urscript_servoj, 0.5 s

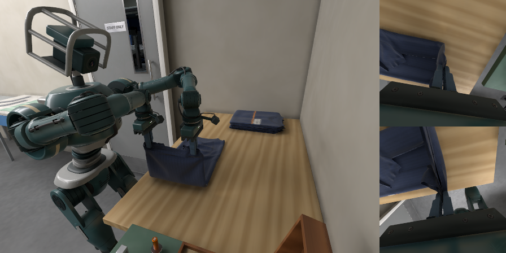R joints 108 5 -94 115 -75 79 108, 271 61 1005, -1 4 -100, 0 -100 -4, 5. L joints 106 21 -102 89 -75 86 67, 473 63 1005, -1 4 -100, 1 -100 -4, 4. Torso joints 386. Base. Camera 731 -545 1402, -37 84 -40, 92 38 -6
servoj([1.8819, 0.0842, -1.6321, 2.0021, -1.3061, 1.3758, 1.8921]) # right
rq_move(243) # right
servoj([1.8505, 0.3642, -1.7831, 1.5607, -1.3137, 1.5043, 1.1622]) # left
rq_move(245) # left
set_torso([0.386])
set_base([0.000, 0.000, 0.0000])

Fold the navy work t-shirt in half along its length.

servoj([1.9359, -0.0590, -1.5597, 1.8145, -1.2212, 1.4538, 1.8624]) # right
rq_move(239) # right
servoj([1.9110, 0.4983, -1.7527, 1.6128, -1.2797, 1.5698, 1.0902]) # left
rq_move(255) # left
